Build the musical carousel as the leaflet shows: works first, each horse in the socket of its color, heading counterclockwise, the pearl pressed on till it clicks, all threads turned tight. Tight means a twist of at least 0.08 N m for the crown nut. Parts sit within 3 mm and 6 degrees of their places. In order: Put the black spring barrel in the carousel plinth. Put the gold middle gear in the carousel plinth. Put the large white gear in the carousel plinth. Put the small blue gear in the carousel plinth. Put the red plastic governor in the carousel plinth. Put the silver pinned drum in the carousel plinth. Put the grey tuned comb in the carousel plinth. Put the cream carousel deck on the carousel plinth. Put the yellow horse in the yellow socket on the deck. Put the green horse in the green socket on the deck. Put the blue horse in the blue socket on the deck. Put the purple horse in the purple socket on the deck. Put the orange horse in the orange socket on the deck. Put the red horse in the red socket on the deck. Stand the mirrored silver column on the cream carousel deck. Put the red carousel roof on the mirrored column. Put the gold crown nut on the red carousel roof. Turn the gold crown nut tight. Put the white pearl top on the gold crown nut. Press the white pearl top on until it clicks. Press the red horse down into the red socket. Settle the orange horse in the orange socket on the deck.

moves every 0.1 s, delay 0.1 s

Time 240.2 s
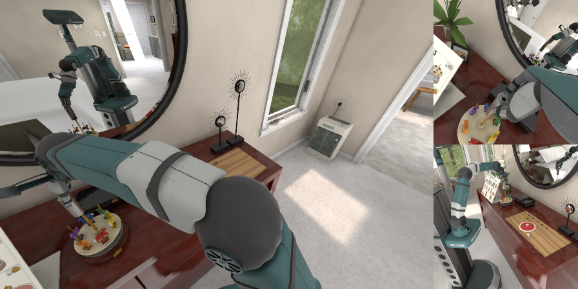C537 R392597317483597482426500567013t516528625i515567626m506545563e505544274

hold
hold
hold
hold
hold
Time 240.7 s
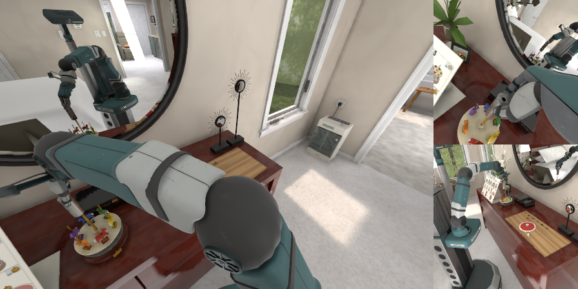C537 R392597317484597482426500567014t516527625i515567626m506545563e505544274

R500501500
R500503500
R500505500
R500506500
R500506500
R500500501
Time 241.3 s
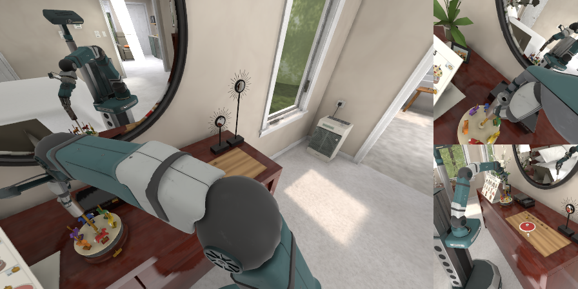C537 R391597317483597482426499567013t516528624i515567625m506545563e505544274

Rt499511497i501489497
hold
hold
hold
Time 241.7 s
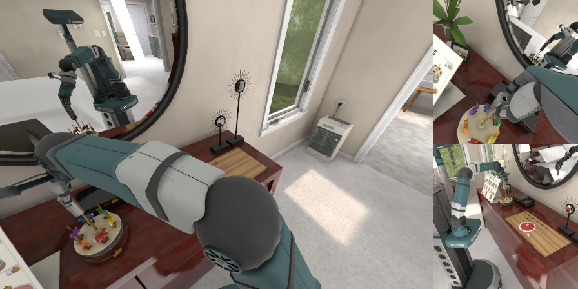C537 R392597317484597482426500567013t515528624i515567625m506545563e505544274

R500499500
R500498500
R500496500
R501494500
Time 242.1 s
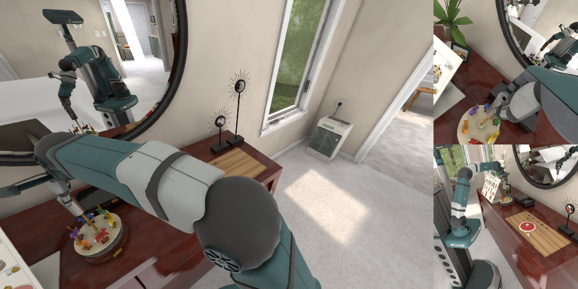C537 R392597317484597482426500567013t515527624i515567625m506545563e505544274

R501493500
R500495500
hold
R500499500
